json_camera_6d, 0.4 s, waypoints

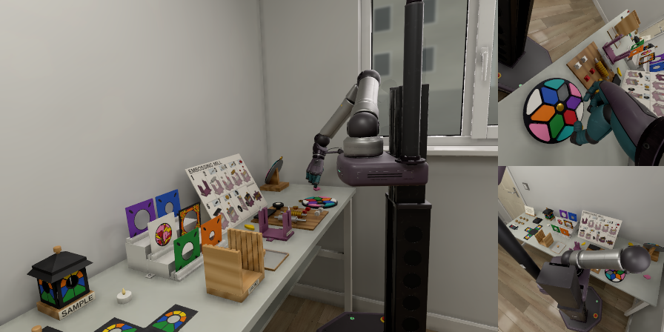R 336 101 1569, -3 92 39, -35 35 -87, 28, tips 16 17 107, 16 77 107, 6 44 74, -10 40 66, -21 40 59. Base. Camera 485, -6 -98 -18
{"arm": {"position": [0.336, 0.101, 1.569], "rotation": [0.935, 0.165, -0.313, -0.352, 0.351, -0.868], "gripper": 0.028, "thumb": [0.016, 0.017, 0.107], "index": [0.016, 0.077, 0.107], "middle": [0.006, 0.044, 0.074], "ring": [-0.010, 0.040, 0.066], "little": [-0.021, 0.040, 0.059]}, "base": [0.000, 0.000, 0.000]}

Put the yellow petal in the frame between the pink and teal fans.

{"arm": {"position": [0.229, 0.094, 1.641], "rotation": [0.669, 0.559, -0.490, -0.711, 0.290, -0.641], "gripper": 0.028, "thumb": [0.015, 0.017, 0.108], "index": [0.016, 0.077, 0.107], "middle": [0.006, 0.043, 0.073], "ring": [-0.010, 0.040, 0.065], "little": [-0.022, 0.040, 0.058]}, "base": [0.000, 0.000, 0.000]}
